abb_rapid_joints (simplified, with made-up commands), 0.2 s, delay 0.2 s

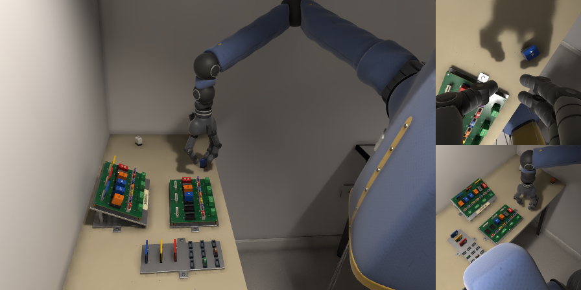R joints 112 46 -127 113 -67 6 -79, 689 -317 86, -2 -2 -100, -62 -79 3, 34, tips 0 -29 177, 15 28 178, -15 27 178. Torso joints 705. Base. Camera 312 745 748, 25 -84 -47, -94 -32 7
MoveAbsJ [112.0,46.3,-127.3,113.1,-66.5,6.0,-78.9], v10, fine, tool0;
g_MoveTo 33.8;
Set_thumb [0.0,-28.8,176.7];
Set_index [15.2,27.7,178.3];
Set_middle [-15.2,27.4,177.8];
Set_torso [704.8];
Set_base [0.0,0.0,0.0];

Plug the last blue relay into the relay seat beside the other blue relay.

MoveAbsJ [110.3,51.5,-127.0,110.6,-67.7,2.7,-101.2], v150, fine, tool0;
g_MoveTo 33.5;
Set_thumb [0.0,-28.8,177.1];
Set_index [15.2,27.8,178.2];
Set_middle [-15.2,27.2,178.6];
